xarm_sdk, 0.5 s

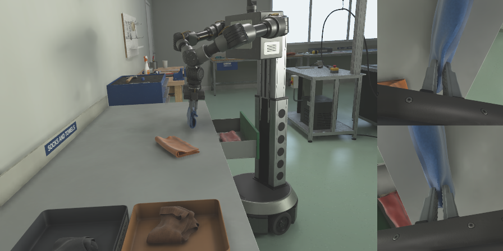R 502 10 929, 10 1 -100, 91 -42 8, 10. L 574 164 929, 5 -9 -99, -90 42 -8, 10. Base. Camera 1346 1633 1321, -43 -86 -27, -89 46 -5
right.set_servo_cartesian([501.8, 9.6, 929.0, 175.3, -3.1, 65.6])
right.set_gripper_position(76)
left.set_servo_cartesian([574.5, 164.1, 929.3, -175.2, -3.2, -115.0])
left.set_gripper_position(80)
base.move(0.0, 0.0, 0.0)

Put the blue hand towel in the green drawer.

right.set_servo_cartesian([461.0, -21.0, 934.5, 176.1, -3.4, 74.3])
right.set_gripper_position(43)
left.set_servo_cartesian([512.3, 141.0, 935.6, -176.1, -3.5, -106.3])
left.set_gripper_position(44)
base.move(-0.2, 0.0, 0.0)
